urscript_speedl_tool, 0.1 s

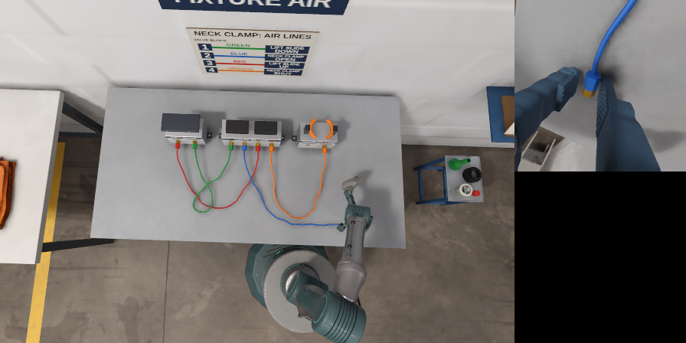R 413 1293 27, 29 96 -1, -29 9 95, 28. Base. Camera 1310, 0 99 17, 100 0 0

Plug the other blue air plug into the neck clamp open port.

speedl(in_tool([-0.003, -0.001, 0.000, -0.03, -0.01, 0.01]), a=5)
rq_move(255)
set_base([0.000, 0.000, 0.00])
